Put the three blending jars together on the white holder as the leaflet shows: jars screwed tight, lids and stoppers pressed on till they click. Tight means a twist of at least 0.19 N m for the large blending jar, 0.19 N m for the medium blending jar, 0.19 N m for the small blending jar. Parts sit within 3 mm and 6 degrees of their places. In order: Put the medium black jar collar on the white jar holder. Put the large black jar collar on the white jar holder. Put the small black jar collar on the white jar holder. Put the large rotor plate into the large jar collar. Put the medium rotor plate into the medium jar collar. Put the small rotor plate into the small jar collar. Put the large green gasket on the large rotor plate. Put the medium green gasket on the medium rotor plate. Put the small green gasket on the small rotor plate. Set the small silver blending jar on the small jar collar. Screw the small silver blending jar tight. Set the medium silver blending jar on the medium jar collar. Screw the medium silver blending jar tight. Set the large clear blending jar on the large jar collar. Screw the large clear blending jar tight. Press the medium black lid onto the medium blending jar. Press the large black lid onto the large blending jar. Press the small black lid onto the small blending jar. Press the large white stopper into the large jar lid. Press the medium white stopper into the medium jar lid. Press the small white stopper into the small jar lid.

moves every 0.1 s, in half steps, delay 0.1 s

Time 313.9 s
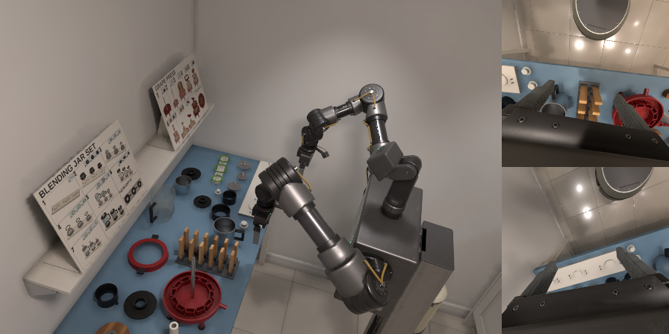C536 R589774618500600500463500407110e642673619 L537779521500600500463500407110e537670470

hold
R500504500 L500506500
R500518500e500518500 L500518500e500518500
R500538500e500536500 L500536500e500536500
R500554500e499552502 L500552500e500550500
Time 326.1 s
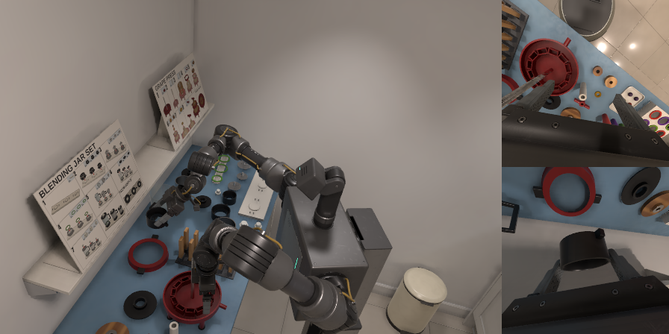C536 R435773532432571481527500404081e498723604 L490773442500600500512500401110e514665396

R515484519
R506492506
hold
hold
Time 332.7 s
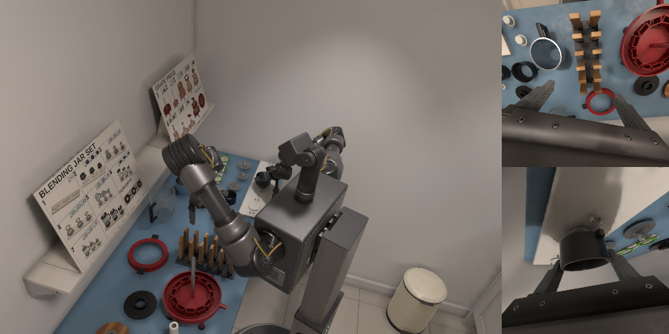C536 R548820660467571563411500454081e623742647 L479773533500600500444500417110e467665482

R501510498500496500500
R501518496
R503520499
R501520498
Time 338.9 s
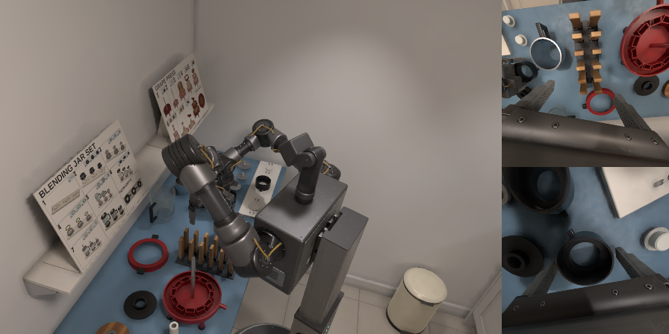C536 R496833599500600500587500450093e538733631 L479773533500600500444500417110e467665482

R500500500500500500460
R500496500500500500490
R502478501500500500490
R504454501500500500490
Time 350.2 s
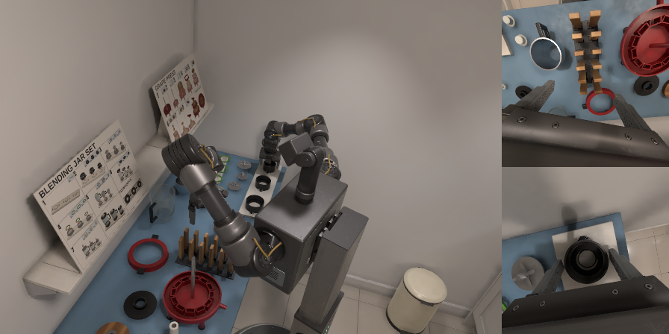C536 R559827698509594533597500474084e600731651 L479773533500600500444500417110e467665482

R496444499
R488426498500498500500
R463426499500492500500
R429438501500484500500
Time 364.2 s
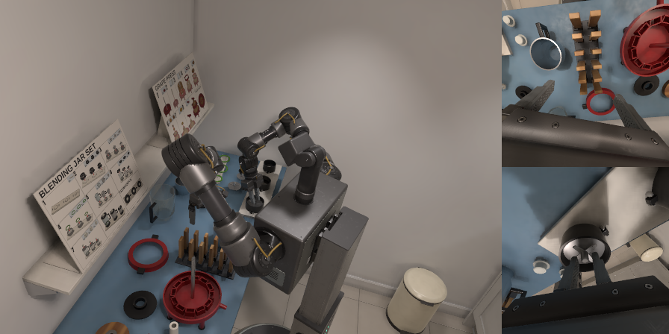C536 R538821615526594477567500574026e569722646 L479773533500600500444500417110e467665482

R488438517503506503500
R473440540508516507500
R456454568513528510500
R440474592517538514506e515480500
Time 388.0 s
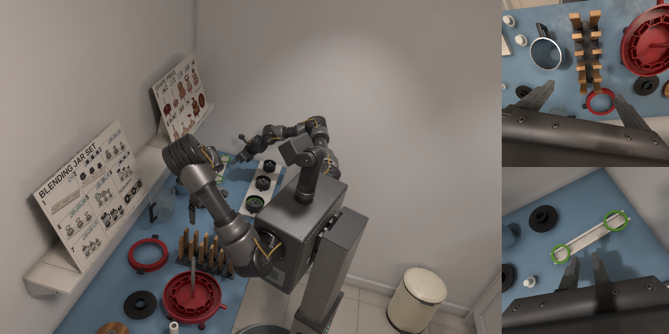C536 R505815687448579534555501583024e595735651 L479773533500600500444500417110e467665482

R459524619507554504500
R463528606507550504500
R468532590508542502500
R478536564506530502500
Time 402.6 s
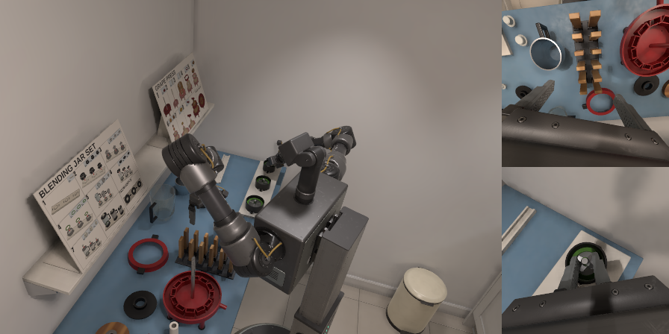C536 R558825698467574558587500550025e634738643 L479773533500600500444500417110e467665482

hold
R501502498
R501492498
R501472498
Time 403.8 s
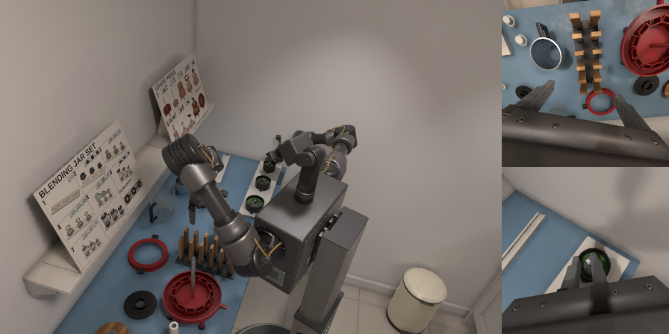C536 R556816697466575557586499551019e636736643 L479773533500600500444500417110e467665482

hold
hold
R498494499
R489490495497498501500
R453488477498490499500
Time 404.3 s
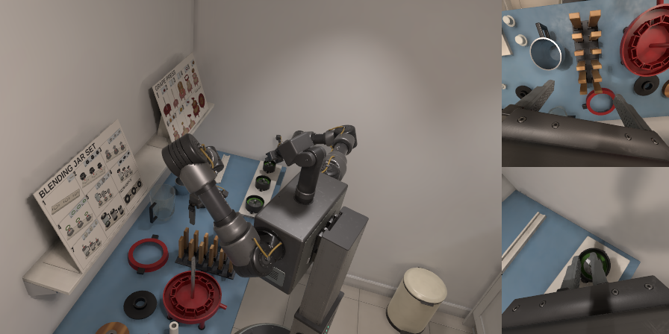C536 R556815697466575557586499551019e635736643 L479773533500600500444500417110e467665482

R413490456496482499518
R378494441497476497500
R367500438495476496500
R361504434495474496500
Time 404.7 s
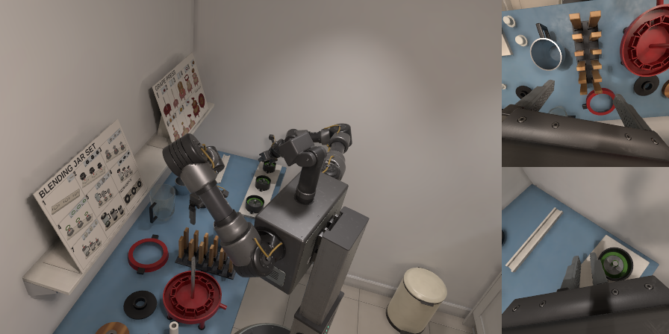C536 R540814689461576551579500561030e623737647 L479773533500600500444500417110e467665482

R364504433495474496500e389498526
R366502433495474496500e387496521
R364498433497472497500e379492511
R364496433497474495500e379498506
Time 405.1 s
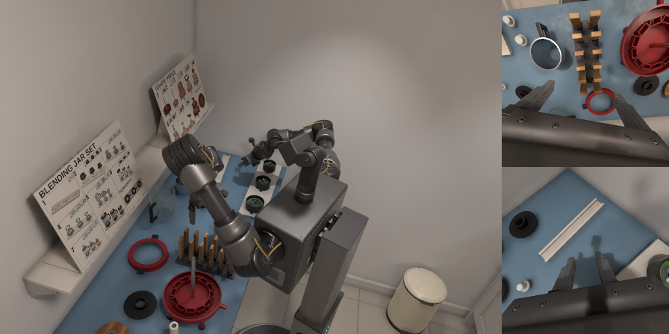C536 R514814676454579542568500574037e601736651 L479773533500600500444500417110e467665482

R366496433497474495500e377498497
R364494433495474494500e377498493
R364490433495472494500e377494485
R364486433497474497500e377492477
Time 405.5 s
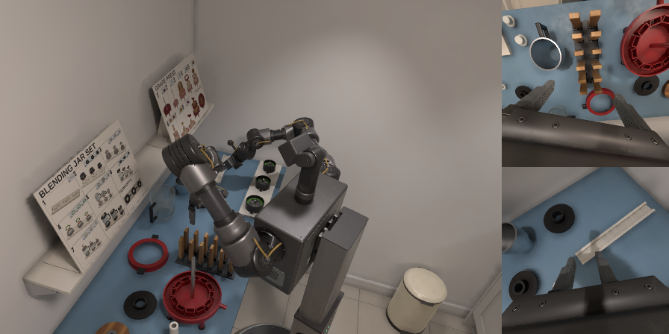C536 R488814662451581531554500584037e577736649 L479773533500600500444500417110e467665482

R368490434497474495500
R370486434497474495500
R372486435497474495500
R388494442499478496500
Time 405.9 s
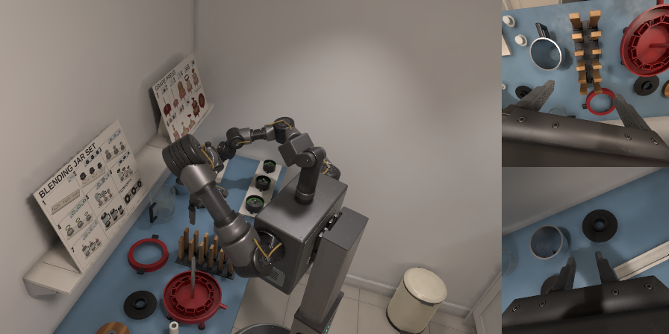C536 R463811649449584521538500593037e554735641 L479773533500600500444500417110e468665482

R404500451499480497500
R433512467499486497500
R460520481500492500500
R484518491
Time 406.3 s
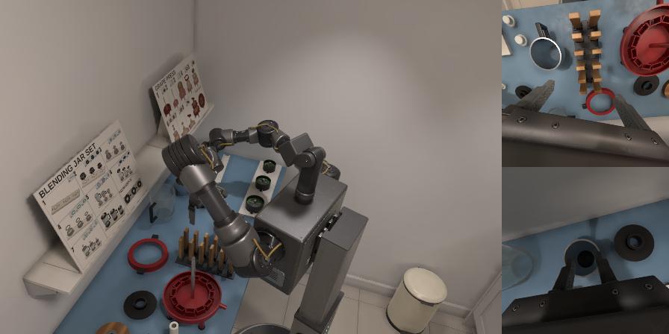C536 R446812640449585514527500596037e540736632 L479773533500600500444500417110e467665482

hold
hold
R500498500500500500500
hold
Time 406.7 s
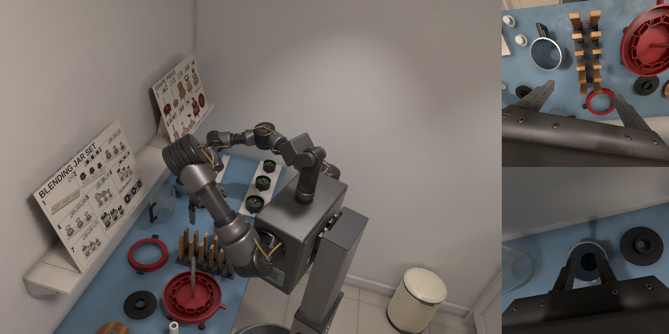C536 R445814639449585514526500597037e540737632 L479773533500600500444500417110e467665482

hold
R500506500500498500500
R502512501500496500500
R502522501
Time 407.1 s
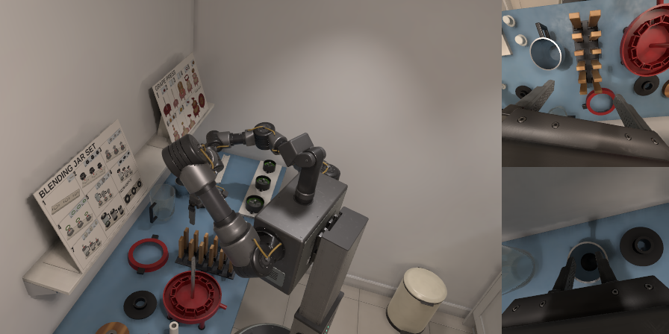C536 R445814640449585514525500597037e540738632 L479773533500600500444500417110e467665482

R500524500
R501526498500498500500
R499520497
R500516500
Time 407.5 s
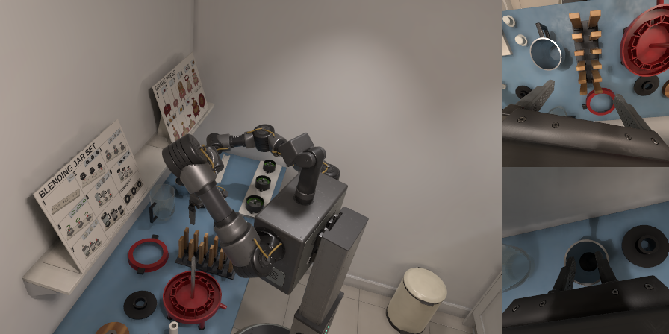C536 R445819639449585513524500597037e540740631 L479773533500600500444500417110e467665482

R500512500500500500524
R502508501500502500500
R500502500500504500500
hold
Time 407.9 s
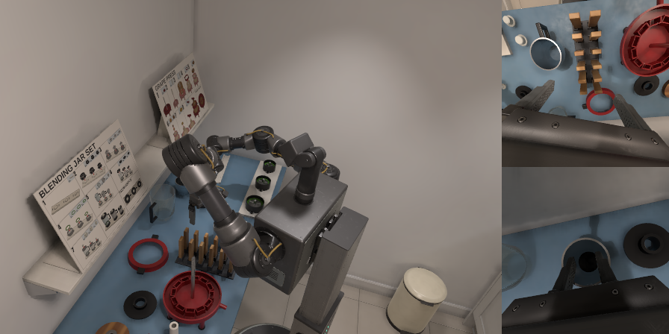C536 R445821640449585513524500597045e539742631 L479773533500600500444500417110e467665482

R500498500
hold
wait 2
R500496500
R502480501
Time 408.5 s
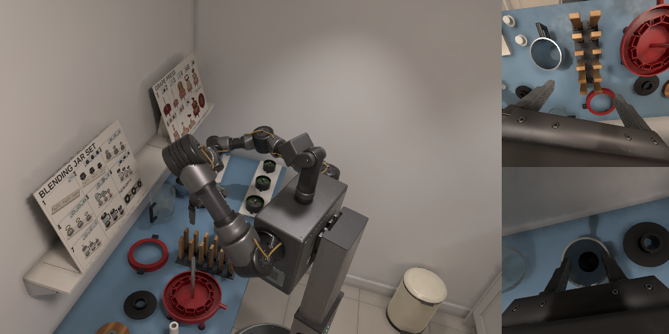C536 R445821640449585514525500597056e539742631 L479773533500600500444500417110e467665482

R508462502
R527448513500502500500
R553446525500504500500
R586450541500506500500
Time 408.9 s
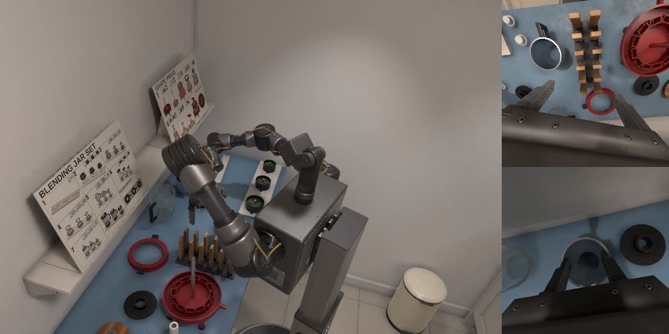C536 R448814641449585514526500597056e544736635 L479773533500600500444500417110e467665482

R609456553498508499500e606464556 Le499500502
R626464560498508499500e621468554
R630470561500508500500e624472547
R632474562500508500500
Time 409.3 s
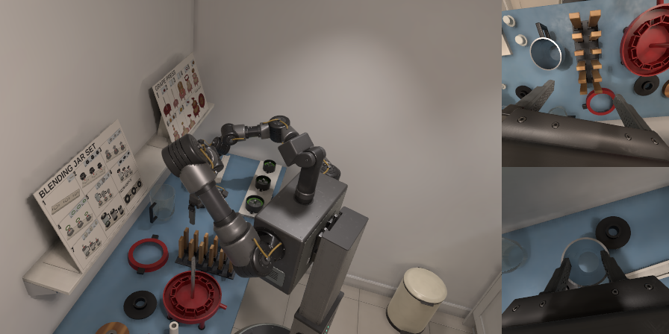C536 R468806651450585516531500595056e565730646 L479773533500600500444500417110e467665482

R632476562500508500500
R632478562498508499500
R632482562500508500500
R631482564500510500500
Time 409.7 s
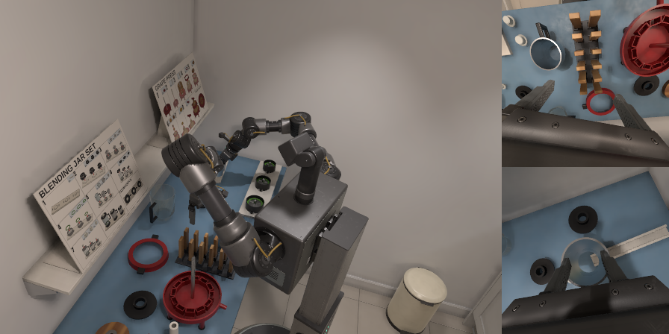C536 R492802664450585519536500593056e590729651 L479773533500600500444500417110e467665482

R633484562501508498500
R632484562498508499500
R632486562500508500500
R630488561500508500500
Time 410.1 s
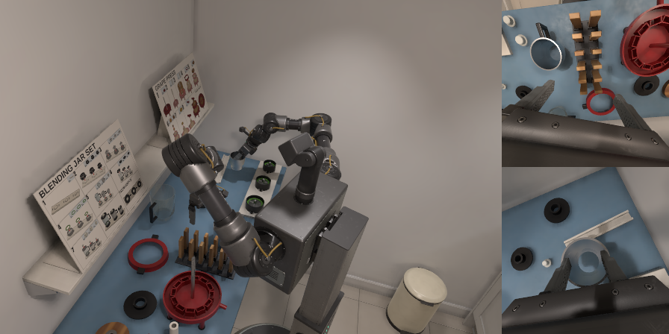C536 R517799676452585522541500591056e613729649 L479773533500600500444500417110e467665482

R630490561501508498500
R629494563500510500500
R622498559500510500500
R607508552500508500500
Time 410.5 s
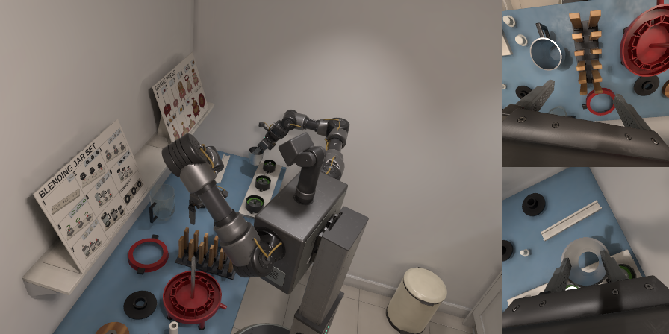C536 R542798689453585525546500589056e631731645 L479773533500600500444500417110e467665482

R589516542500506500500
R563524528500504500500
R537526516
R517518507
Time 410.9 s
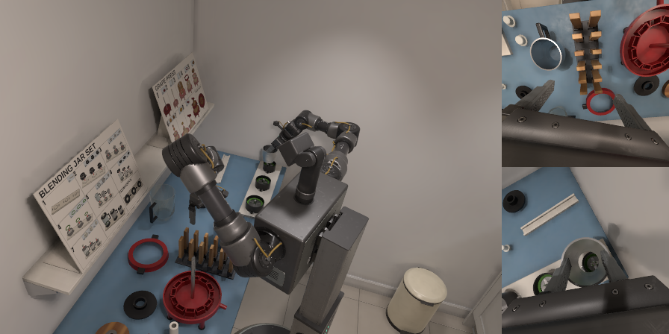C536 R557801697454585526549501587056e638733642 L479773533500600500444500417110e467665482

hold
hold
hold
hold
hold
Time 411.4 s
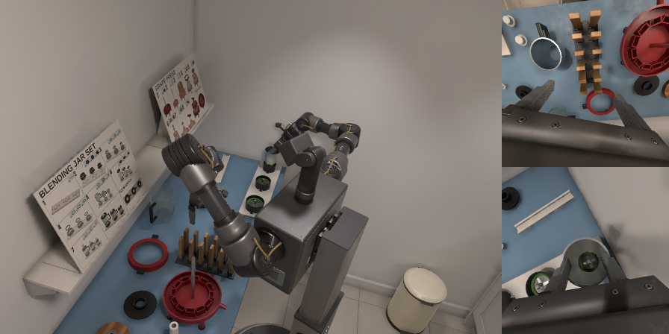C536 R559803697454585526550500587056e638733641 L479773533500600500444500417110e467665482

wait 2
R498502499
R500508500
R500514500
R500518500
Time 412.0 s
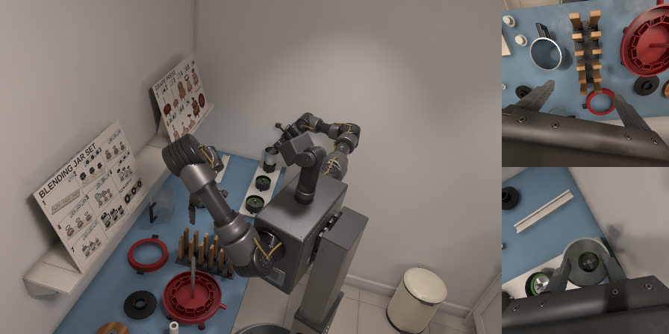C536 R558804697454585526550500587056e638733642 L479773533500600500444500417110e467665482

R500518500
R501518498
R501514498
R501510498
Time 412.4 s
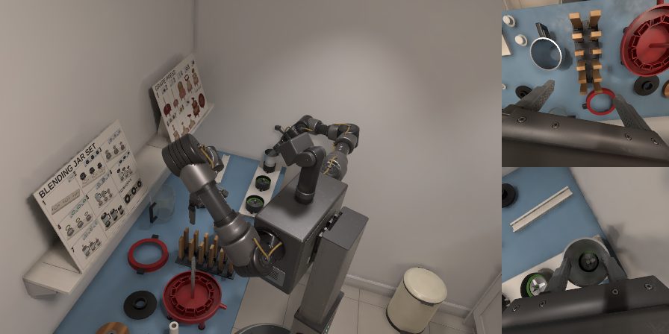C536 R558808697454585526550500587056e638734642 L479773533500600500444500417110e467665482

hold
hold
hold
R500500500500520500500
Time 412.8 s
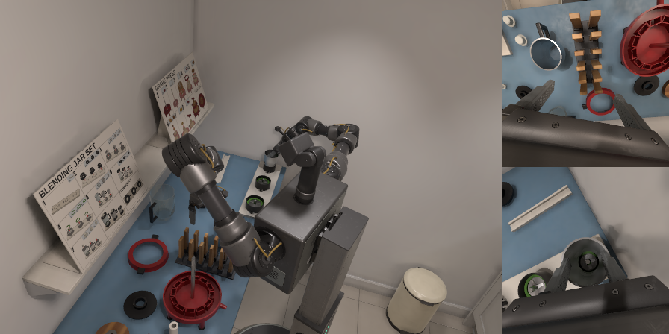C536 R558809697454585527550500587056e638734642 L479773533500600500444500417110e467665482

R500500500500540500500
R502500501498566499500
R502500501497580501500e468492515
R502500501499590502500
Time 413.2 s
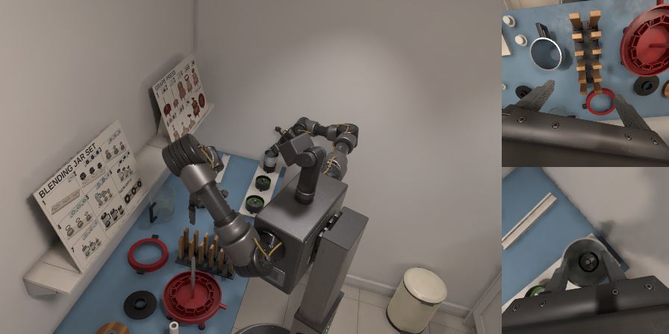C536 R559809698467585541578499563056e635734643 L479773533500600500444500417110e467665482

R503500499499592502500
R503500499500592500500e406486534 Le501500498
R503500499498592499500
R503502499497592501500e376480528
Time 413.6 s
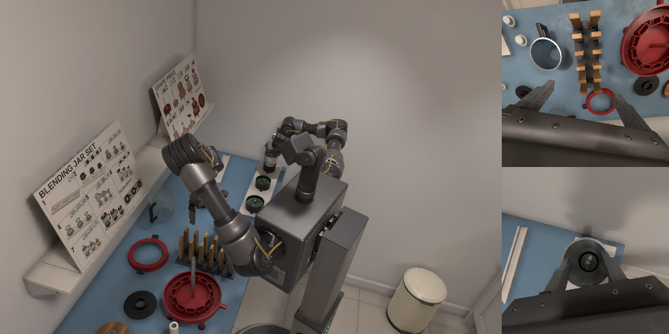C536 R559809698496585553600499508056e618731648 L479773533500600500444500417110e467665483

R503502497499594502500e368472520
R504502495499594502500e362460512
R504502495500594500500e360456500
R503502497497594501500e360468492
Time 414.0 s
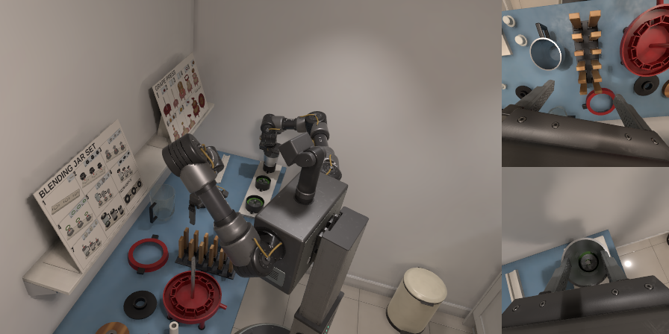C536 R560809698527585546586500449056e593725651 L479773533500600500444500417110e467665482

R504502495498592499500e367486484
R502502494500580500500
R502502494502566501500
R501502496502540501500
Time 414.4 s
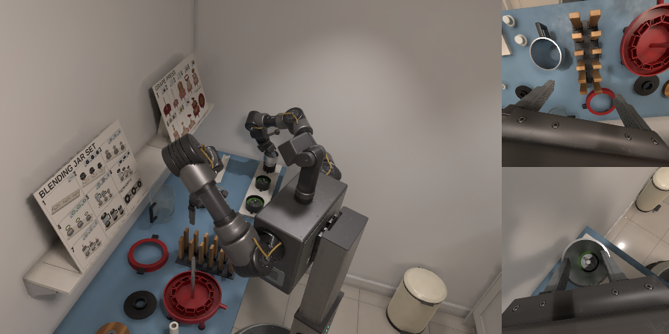C536 R561809697547585525548500412056e571724647 L479773533500600500444500417110e467665482

R501502498500518500500
R501502498500504500500
hold
hold
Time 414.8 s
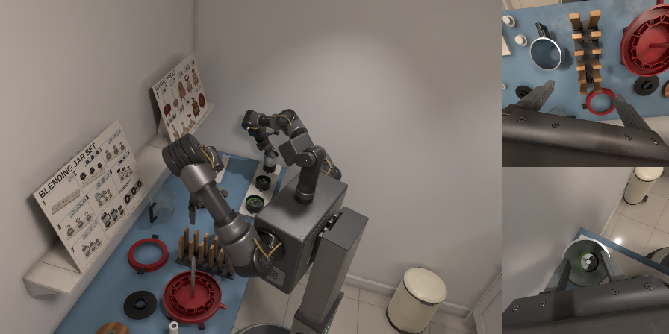C536 R561809697548585522541500409056e567725646 L479773533500600500444500417110e467665482

R500502500500500500490
hold
hold
hold
hold
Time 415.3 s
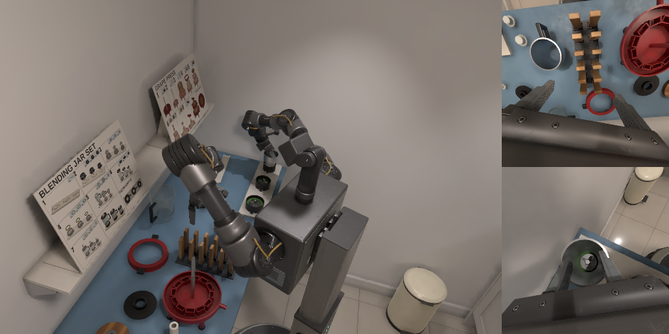C536 R561809697549585522541500409046e567725646 L479773533500600500444500417110e467665482

R500500500
R500498500500488500500
R500498500500470500500e536472507
R499498502500444500500
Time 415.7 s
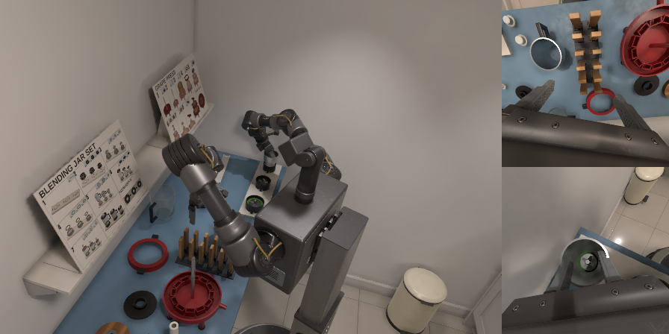C536 R561809697548585524545500411046e570723647 L479773533500600500444500417110e467665482

R499500502500420500500
R497500501497406501500e623476515
R497502501497398501500e645502514
R496500501499400502500e655528506
